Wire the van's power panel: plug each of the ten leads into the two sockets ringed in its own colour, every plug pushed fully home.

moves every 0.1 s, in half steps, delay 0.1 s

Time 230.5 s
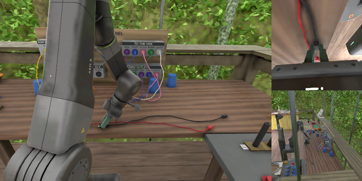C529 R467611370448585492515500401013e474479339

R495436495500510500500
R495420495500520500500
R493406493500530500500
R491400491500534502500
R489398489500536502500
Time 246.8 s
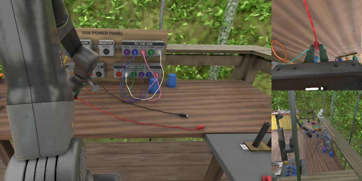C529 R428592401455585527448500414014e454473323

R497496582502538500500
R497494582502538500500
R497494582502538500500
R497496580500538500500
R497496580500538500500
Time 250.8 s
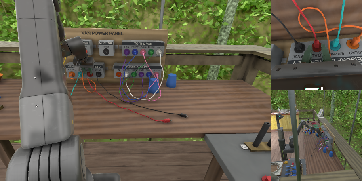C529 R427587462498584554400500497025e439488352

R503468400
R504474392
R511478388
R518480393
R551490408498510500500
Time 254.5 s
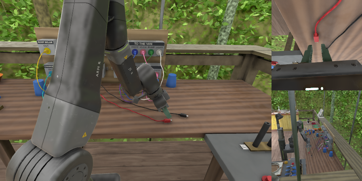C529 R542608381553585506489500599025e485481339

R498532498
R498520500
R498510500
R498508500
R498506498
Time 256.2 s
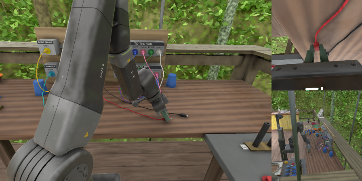C529 R541609381552585506489500599014e483480337

R453404506500470500500
R446402513500464500500
R439404520500460500500
R434408528500460500500
R429416533500460500500
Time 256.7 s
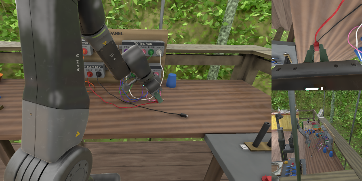C529 R527584385548585522459500591014e467470312

R424422540500460500500
R419430548500462500500
R414442553500462500500
R409460561500460500500
R407474566500460500500
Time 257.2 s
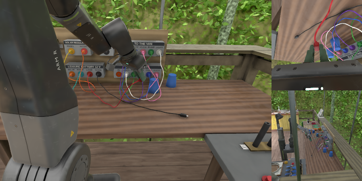C529 R506565397538585538429500571014e462468300

R408496571500460500500
R410516571500460500500
R414538571500460502500
R420554568500460502500
R429568567502462500500
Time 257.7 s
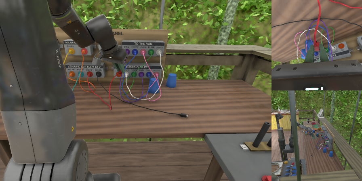C529 R482568416522585548409500541014e459470312

R439574567502462500500
R455566579500460502500
R474550591500460502500
R491538602502466500500
R502530605502472500500
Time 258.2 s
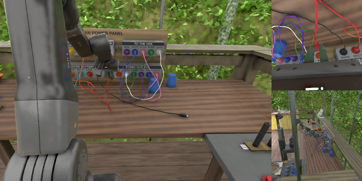C529 R469584437503585553400500506014e457478337

R518528595500484500500
R528528580
R528522560
R521514541
R514506520
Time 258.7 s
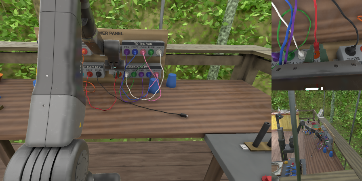C529 R474591459498585553400500497014e460488355

hold
hold
hold
R498500500
R498500512
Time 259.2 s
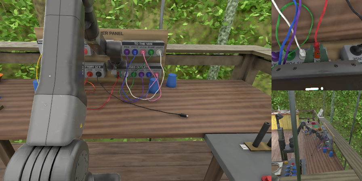C529 R475592461498585553400500497014e461488356

R499500526500498500500
R498500528
R499498524
R500496518
R500498516
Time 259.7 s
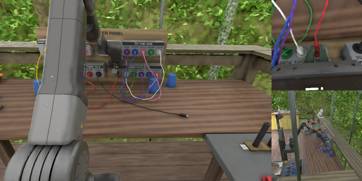C529 R475592467498585553400500496014e461492360

R498498514
R499500520
R499502522506500499500
R499504524
hold
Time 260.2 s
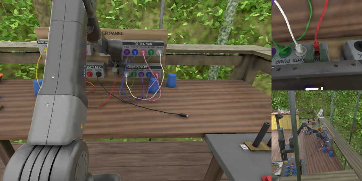C529 R475592470498585553400500496014e460493362

hold
hold
R499500510504500501500
R500498502502500500511
R498498500
hold
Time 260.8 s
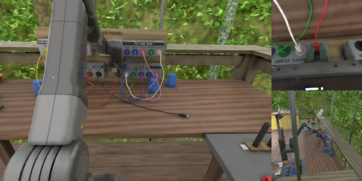C529 R475592470498585553400500496014e460493362

hold
hold
hold
R501496496
R502484486
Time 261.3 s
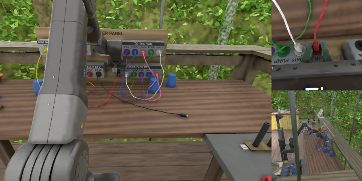C529 R475592470498584553400500496025e460493362

R501470474
R502464452
R501468432
R503472416
R502474409
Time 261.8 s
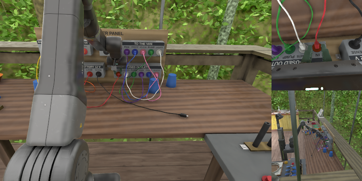C529 R475585459498584554400500496025e461484349

R504476406
R504478406498502500500
R512474409498512500500
R519466414500522500500
R531456419500530500500
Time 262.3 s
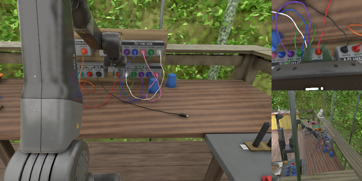C529 R477579434501584554400500502025e461474327

R540452425500536500500
R550450430498538500500
R554452430498540500500
R559456433500540500500
R563460434500538500500
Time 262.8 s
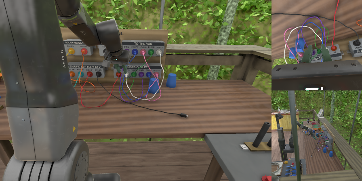C529 R489566415519585550406500535025e461469307

R569464436500538500500
R575470439500540500500
R580480444498540500500
R585490449498538500500
R588504457500538498500
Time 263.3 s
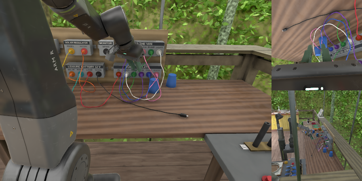C529 R509558399534585540424499565025e462468297

R592516464500538498500
R590528474498538500500
R587540481498538500500
R584550489500540500500
R580556492500540498500
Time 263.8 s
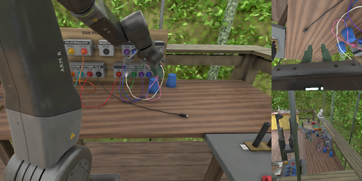C529 R533565391546585526452500587025e467470309

R573562496500538498500
R569566499500538500500
R564570504500538500500
R562572506500538498500
R556574505500538498500
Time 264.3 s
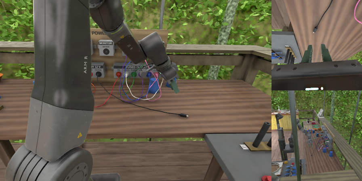C529 R552583391552585508486500599025e480477331

R550574505500538500500
R542572506500538500500
R534566504500538498500
R520552501500534498500
R510538497500526500500
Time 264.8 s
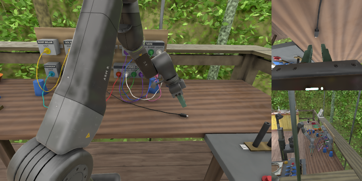C529 R564602392552585489521500598025e492489349

R503520496500514500500
R500506498500506500500
hold
hold
hold
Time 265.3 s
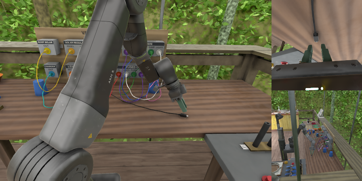C529 R565606392550585484530500595025e494492352

hold
R496496497
hold
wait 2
R498506498
R498518498
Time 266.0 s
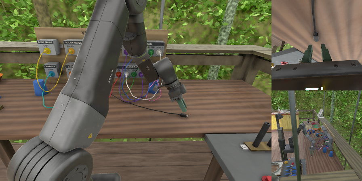C529 R565607392550585484530500595025e494492352

R498528498
R498532498
R498526498
R498516498
R498508498
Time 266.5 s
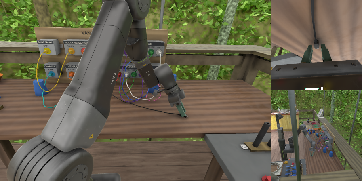C529 R565613392550585484530500595025e496495355

R498506498
hold
hold
R500498498502500500476
hold
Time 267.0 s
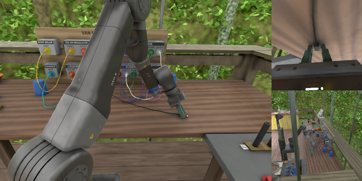C529 R565615392550585484530500595025e497496356

R498498498
hold
hold
hold
R492482499
R482464500500498500500
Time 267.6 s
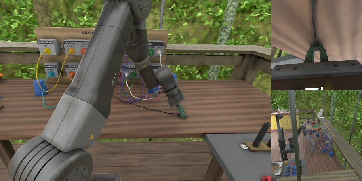C529 R565614392550585484530500595014e496495355

R465448505500488500500
R450442512500478500500
R435440518500470500500
R426444525500464500500
R421446530500462500500
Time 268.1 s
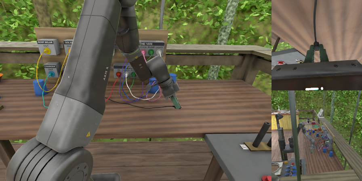C529 R553600395552585494513500599014e484485345

R421448534500462500500
R421452536500462500500
R420454538500462500500
R420456540500462502500
R422456544500462502500
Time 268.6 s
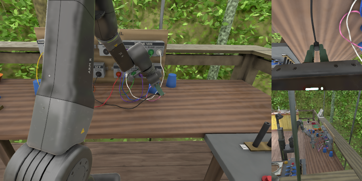C529 R532588405552585512477500597014e471477335

R421456546502462500500
R421458548502462500500
R421460548500462500500
R421460548500462500500
R421460550500460502500
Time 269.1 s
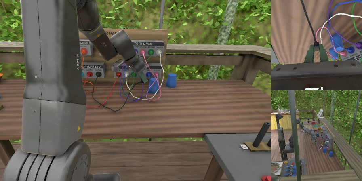C529 R511577418544585529445500584014e464474328

R421462550500460502500
R422462552500462500500
R422462552500462500500
R420464554500462500500
R422464554502462500500
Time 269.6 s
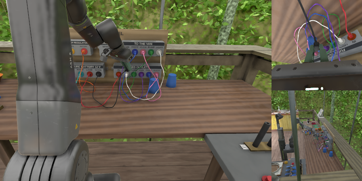C529 R490567432531585542419500559014e459474328

R422464554502462502500
R422464554500460502500
R424466557500460500500
R426468557500462500500
R432472556500462500500
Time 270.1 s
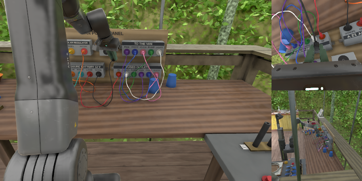C529 R467557449512585551403500523014e456476333

R441480553500462500500
R458488545502466500500
R475494533502472500500
R490498517502484500500
R497498506
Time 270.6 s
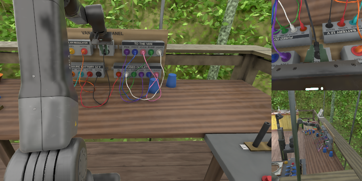C529 R457554460498585553400500497014e454479340

hold
hold
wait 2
R503498496
R504500497
hold
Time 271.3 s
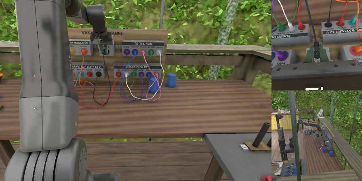C529 R457554460498585553400500497014e454479340

hold
hold
R498498512
R498498528
R498500530
R499500524
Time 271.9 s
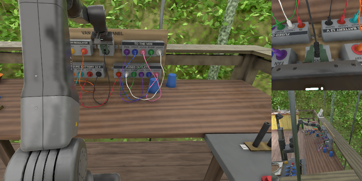C529 R457555465498585553400500497014e454481344

R500496518
R500498516
R498498514502500500500
R500500516
R499500520506500501500
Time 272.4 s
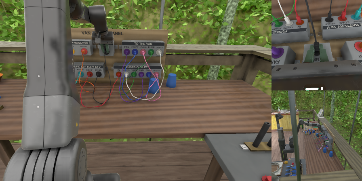C529 R457555468498585552400500497014e454483348

R499502524
R499502522
hold
R500502516506500501500
hold
R500502514
R499500508504500501500
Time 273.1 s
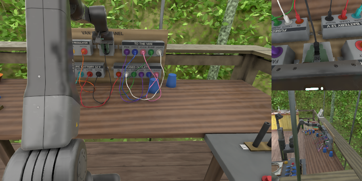C529 R457555469498585553400500496014e454484349

R500498502502500500511
R500498500
hold
hold
hold
hold
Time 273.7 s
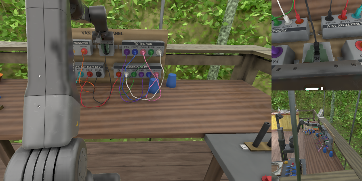C529 R457555469498585553400500496014e454484348

hold
hold
R501496494
R500484482
R500472468
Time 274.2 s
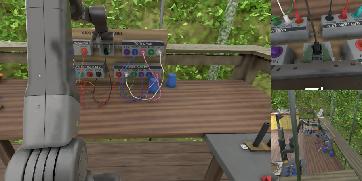C529 R457554468498585553400500496025e454483347

R501466448
R503464432
R503466418
R504470410
R504472406
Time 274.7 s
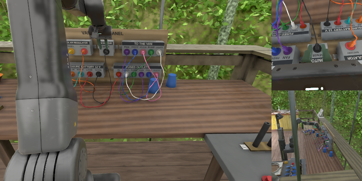C529 R457545450498584554400500496025e456474328

R504470408
R503472416
R502474426
R502478442
R502482458
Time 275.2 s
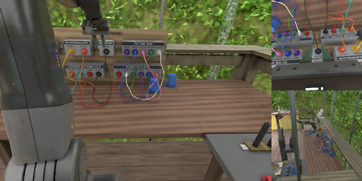C529 R458538429498584554400500496025e458469308

R501490478
hold
hold
hold
hold
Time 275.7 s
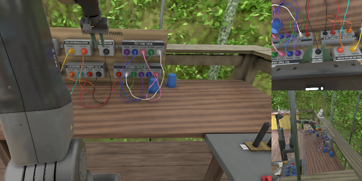C529 R458537427498585553400500496025e459469305

hold
hold
hold
hold
hold
